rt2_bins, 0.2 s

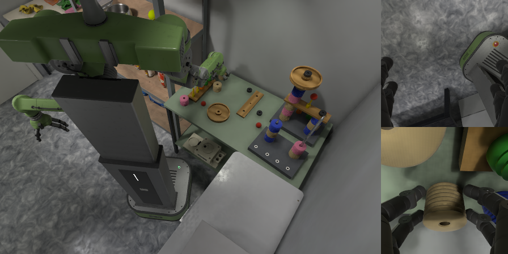R 643 -394 776, 38 -20 -90, 46 89 0, 47, tips 18 -31 147, 18 32 146, -18 35 147, -18 -35 146. L 12 508 890, 0 0 -100, 51 -86 0, 126, tips 18 74 147, 18 -74 147, -18 -74 147, -18 74 147. Base. Camera -546 -357 1942, 53 9 -84, 12 -99 -3

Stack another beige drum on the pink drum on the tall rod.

0 128 128 128 128 128 128 176 128 132 126 128 119 126 128 120 127 128 136 127 128 128 128 128 128 128 0 128 128 128 128 128 128 128 128 128 128 128 128 128 128 128
